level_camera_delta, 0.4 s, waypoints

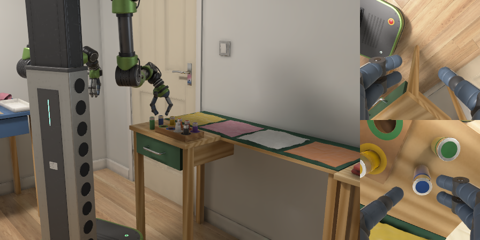R -102 470 2077, -1 100 0, -96 0 27, 41, tips 0 -29 145, 12 28 147, -12 28 146. L -476 384 2183, 0 100 0, 14 0 99, 45, tips 0 32 146, 12 -30 147, -12 -30 147. Base. Camera 1337, 0 24 97, 100 0 0

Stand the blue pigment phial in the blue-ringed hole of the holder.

R500521500501500500499t500500500i500500500m500500500 L500500499500500500501t500500500i500501500m500501500
